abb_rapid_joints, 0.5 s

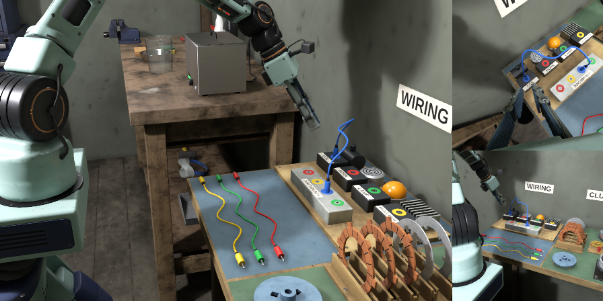R joints -54 43 -35 87 -4 37 59, 639 222 142, 47 -22 -86, -43 -90 -1, 24. Torso joints 341. Base. Camera 190 -764 516, 21 90 -39, 97 -23 -1
MoveAbsJ [-53.6,43.2,-34.7,86.9,-3.6,36.8,58.6], vmax, fine, tool0;
g_MoveTo 23.8;
Set_torso [340.6];
Set_base [0.0,0.0,0.0];

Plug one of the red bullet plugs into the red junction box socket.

MoveAbsJ [-46.5,40.1,-29.6,73.8,6.8,63.5,60.2], vmax, fine, tool0;
